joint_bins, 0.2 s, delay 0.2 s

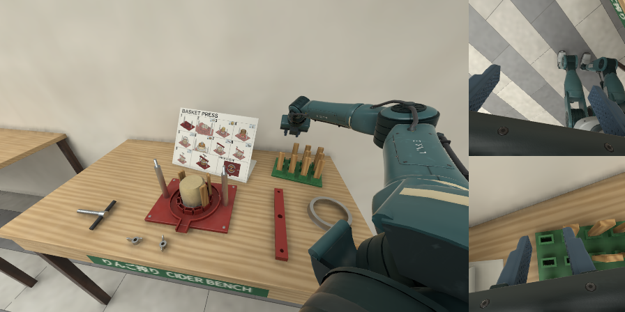R joints 107 71 -120 64 -109 54 54, 535 -682 193, 39 -48 -79, -78 -63 0, 40. L joints 128 67 -94 107 -65 115 37, 363 327 391, -1 -1 -100, -15 -99 1, 110. Torso joints 404. Base. Head -35 34. Camera 102 -51 551, 68 -48 -56, -58 -82 0

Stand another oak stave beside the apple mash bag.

119 127 127 124 128 119 131 93 128 128 128 128 128 128 128 255 128 128 128 128 128 128
